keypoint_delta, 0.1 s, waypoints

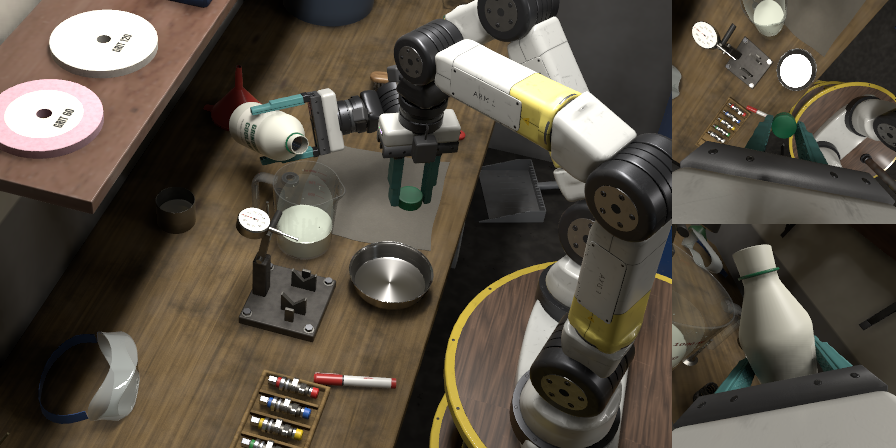R -60 1307 1596, -96 12 -26, -21 -89 39, 84. L 178 1132 1257, 0 100 0, 98 0 19, 39. Camera 1461, 4 69 72, 100 -6 0

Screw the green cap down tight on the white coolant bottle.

R501491499502493496500511502 L500500500492500499508500502
